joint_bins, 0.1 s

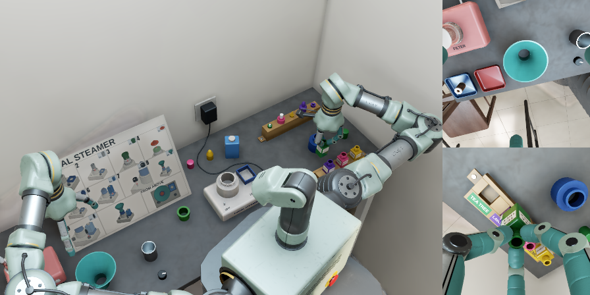R joints 119 105 -107 128 -137 130 -116, 252 -495 164, 1 -2 -100, 6 -100 2, 12, tips 0 -13 146, 12 6 146, -13 8 146. L joints 111 46 -96 91 -118 123 -88, 515 286 284, 0 0 -100, 0 -100 0, 142, tips 0 82 147, 71 -41 147, -71 -41 147. Torso joints 401. Base. Camera -239 459 1378, 45 -45 -77, -72 -70 -2

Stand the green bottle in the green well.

130 129 115 134 126 117 139 1 128 128 128 128 128 128 128 128 128 128 128 128 128 128 128 128 255 128 128 128 128 128 128 128 128 128 128 128 128 128
